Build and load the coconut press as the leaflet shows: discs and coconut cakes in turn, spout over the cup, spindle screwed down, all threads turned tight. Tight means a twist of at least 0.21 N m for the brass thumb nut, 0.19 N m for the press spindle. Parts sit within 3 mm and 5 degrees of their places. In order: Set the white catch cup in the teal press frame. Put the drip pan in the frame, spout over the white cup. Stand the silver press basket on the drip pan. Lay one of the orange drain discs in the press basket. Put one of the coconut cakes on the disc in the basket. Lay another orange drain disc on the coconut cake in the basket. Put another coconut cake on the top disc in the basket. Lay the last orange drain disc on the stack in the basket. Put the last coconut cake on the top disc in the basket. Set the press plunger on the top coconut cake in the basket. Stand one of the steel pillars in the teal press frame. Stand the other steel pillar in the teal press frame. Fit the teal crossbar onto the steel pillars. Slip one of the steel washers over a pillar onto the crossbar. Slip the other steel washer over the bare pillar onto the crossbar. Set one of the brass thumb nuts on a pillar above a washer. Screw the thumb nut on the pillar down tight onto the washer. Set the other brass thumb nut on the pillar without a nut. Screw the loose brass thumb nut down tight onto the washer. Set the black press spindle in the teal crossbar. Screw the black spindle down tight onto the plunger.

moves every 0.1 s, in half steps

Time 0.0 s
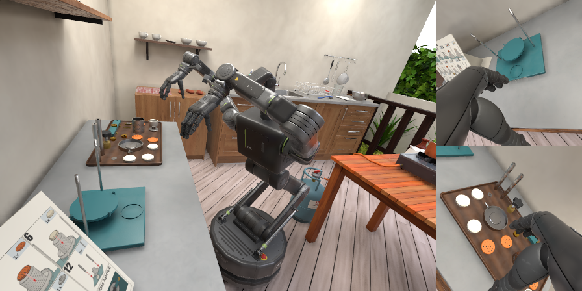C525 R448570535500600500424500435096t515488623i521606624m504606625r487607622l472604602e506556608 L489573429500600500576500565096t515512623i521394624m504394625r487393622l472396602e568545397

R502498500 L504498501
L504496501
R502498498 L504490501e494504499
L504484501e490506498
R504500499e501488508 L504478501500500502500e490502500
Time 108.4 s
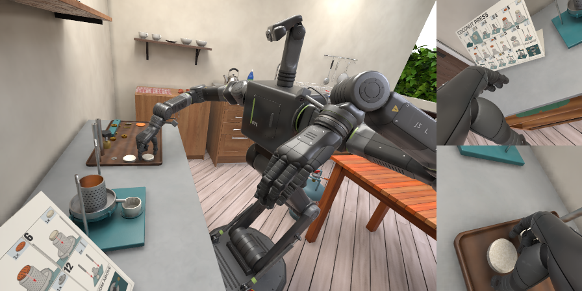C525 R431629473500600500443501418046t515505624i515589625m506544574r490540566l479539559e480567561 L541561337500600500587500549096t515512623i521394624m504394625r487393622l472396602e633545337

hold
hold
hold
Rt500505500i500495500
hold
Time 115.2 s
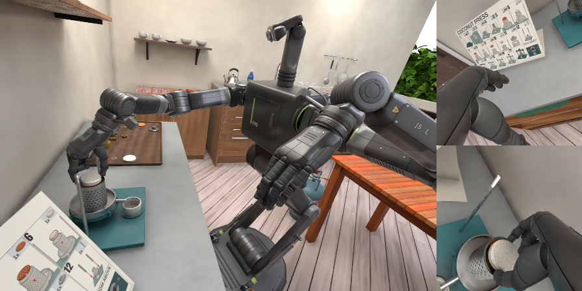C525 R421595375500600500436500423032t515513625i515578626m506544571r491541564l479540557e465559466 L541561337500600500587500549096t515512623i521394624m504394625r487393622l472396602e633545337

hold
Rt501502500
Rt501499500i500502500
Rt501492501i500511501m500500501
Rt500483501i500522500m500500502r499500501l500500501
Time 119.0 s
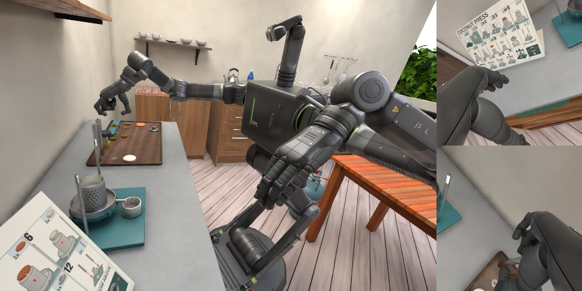C525 R409573445500600499415499447030t516516607i516578608m506544574r490540566l479539560e457558522 L541561337500600500587500549096t515512623i521394624m504394625r487393622l472396602e633545337

R484512612500516500500
R484516610500516500500
R482518608500516500500
R482520608502514500500
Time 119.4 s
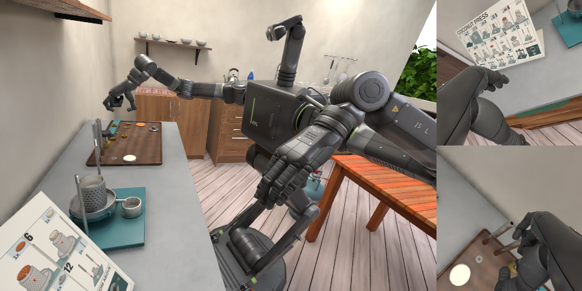C525 R406577468499600499410499457030t516516607i516578608m506544574r490540566l479539560e463559540 L541561337500600500587500549096t515512623i521394624m504394625r487393622l472396602e633545337

R482522610502516498500
R484524608500516498500
R484526606500516500500
R484528608500516500500
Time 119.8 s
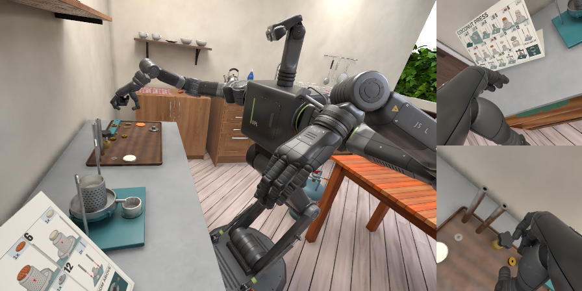C525 R402582488500600499406500466030t516516607i516578608m506544574r490540566l479539560e473558555 L541561337500600500587500549096t515512623i521394624m504394625r487393622l472396602e633545337

R482530608500516500500
R482530604500514500500
R482532604502514500500
R484534602500514500500
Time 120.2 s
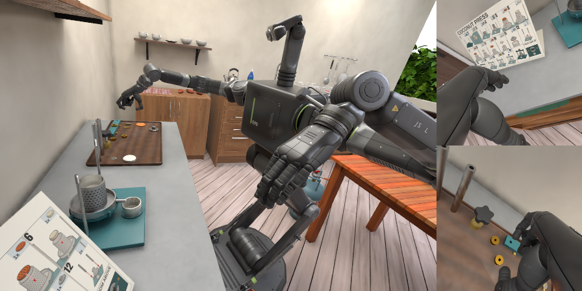C525 R399588511500600500403500476030t516516607i516578608m506544574r490540566l479539560e482554566 L541561337500600500587500549096t515512623i521394624m504394625r487393622l472396602e633545337

R484536604500516502500
R484536604500516502500
R484538602500514500500
R484540602500514500500
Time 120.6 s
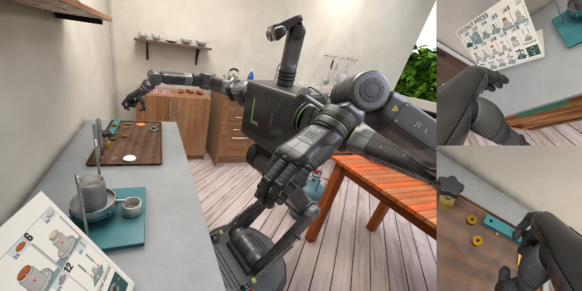C525 R395598536500600499401500488030t516516607i516578608m506544574r490540566l479539560e490549572 L541561337500600500587500549096t515512623i521394624m504394625r487393622l472396602e633545337

R482542600502514500500
R484544598502514500500
R484546598500514500500
R484548598500512500500
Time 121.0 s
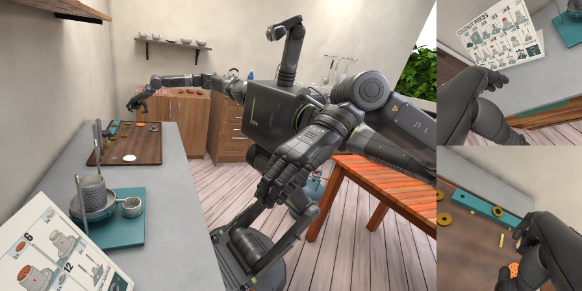C525 R392606555500600499400500497030t516516607i516578608m506544574r490540566l479539560e491547573 L541561337500600500587500549096t515512623i521394624m504394625r487393622l472396602e633545337

R484550594500512502500
R486552588502512502500
R487550580502510500500
R489544558502508500500
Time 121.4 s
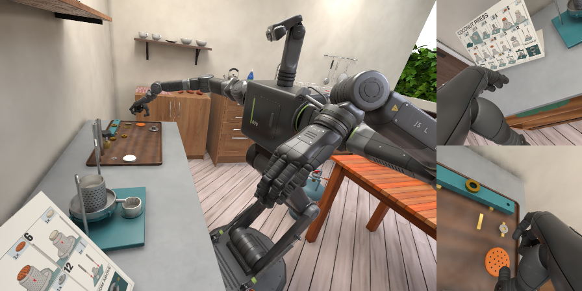C525 R388618575500600499400500506030t516516607i516578608m506544574r490540566l479539560e489552571 L541561338500600500587500549096t515512623i521394624m504394625r487393622l472396602e633545337

R493536536
R498526514
R500516502500502500500
R500508498
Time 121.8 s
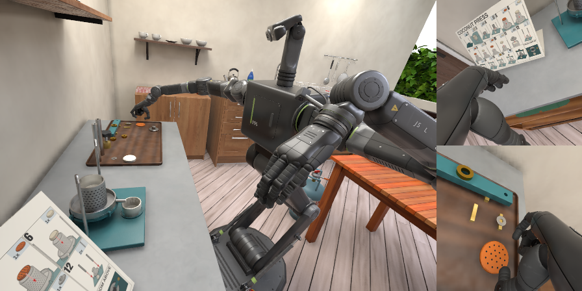C525 R388624579499600499400500508030t516516607i516578608m506544574r490540566l479539560e487556569 L541561337500600500587500549096t515512623i521394624m504394625r487393622l472396602e633545337

hold
hold
hold
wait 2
R500496494
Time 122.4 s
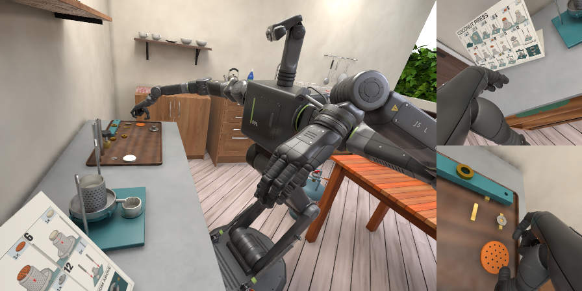C525 R388624579499600499400499508030t516516607i516578608m506544574r490540566l479539560e487556569 L541561337500600500587500549096t515512623i521394624m504394625r487393622l472396602e633545337

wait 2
R500498498
hold
Rt500498502i500502502
R500508498t499496505i499504506
R500522498t499496504
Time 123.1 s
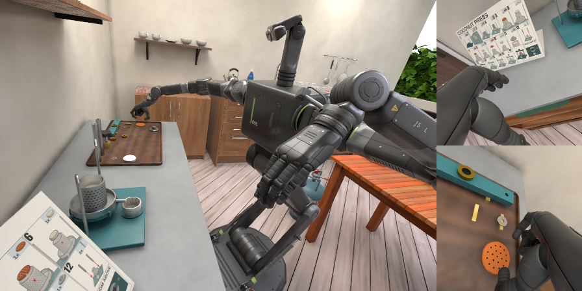C525 R388624578499600499400499508033t515514609i515580611m506544574r490540566l479539560e487556569 L541561337500600500587500549096t515512623i521394624m504394625r487393622l472396602e633545337

R500534496t500497503
R500536496t500499501e492512492
R500528498502500500500e492504492
R498516498e494506494
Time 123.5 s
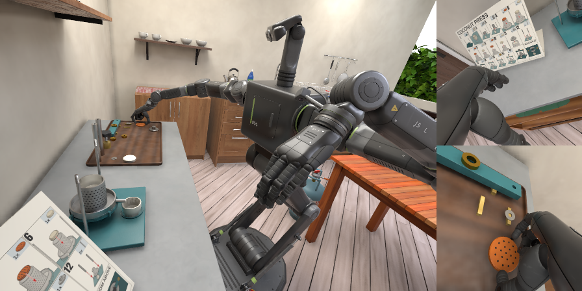C525 R388632578500600500400500508036t515511612i515582614m506544574r490540566l479539560e485558568 L541561338500600500587500549096t515512623i521394624m504394625r487393622l472396602e633545337

R500508498
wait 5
R500498498
hold
Ri500500499
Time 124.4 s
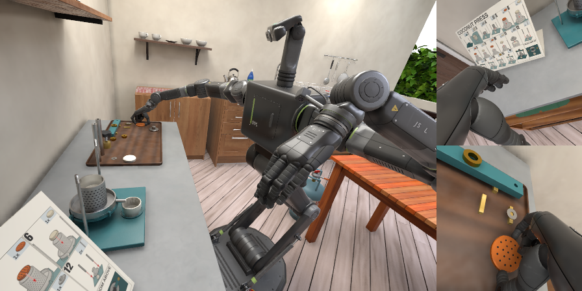C525 R388633578500600500400500508036t515511612i515582613m506544574r490540566l479539560e485559567 L541561337500600500587500549096t515512623i521394624m504394625r487393622l472396602e633545337

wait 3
Rt501505495i501495495
hold
Rt500502498i500499499
Rt499502502i500497502m500500499r500500499l500500499
Rt499503503i500495502m500500498r500500497l500500498
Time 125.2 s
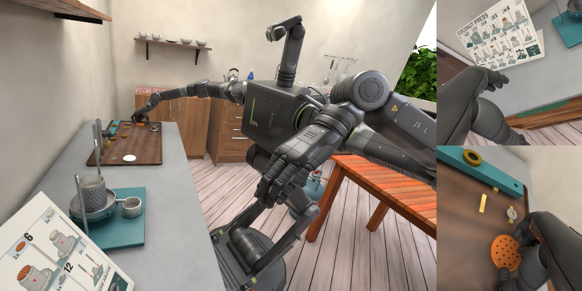C525 R388633578500600500400500508032t515515609i515579610m506544574r490540566l479539560e485559567 L541561337500600500587500549096t515512623i521394624m504394625r487393622l472396602e633545337

Rt500504499i501495498m500500497
Rr500500497l501501498
Rm500500498
Rt501505498i501495498r500501498l500501498
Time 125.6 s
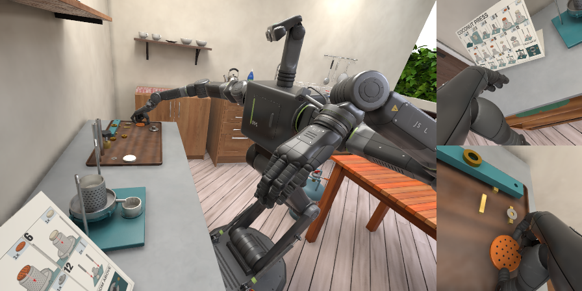C525 R388633578500600500400500508032t515515609i516579609m506544571r490540563l479540557e485559567 L541561337500600500587500549096t515512623i521394624m504394625r487393622l472396602e633545337

Rt501506499i501494498m500500498
Rt501507499l501498498
hold
hold
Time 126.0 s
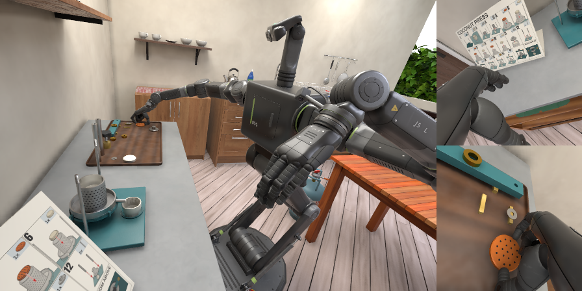C525 R388633578500600500400500508032t516515609i516579609m506544569r490541561l479539555e485559567 L541561337500600500587500549096t515512623i521394624m504394625r487393622l472396602e633545337

hold
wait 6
R500486498
R500476496
R502468488
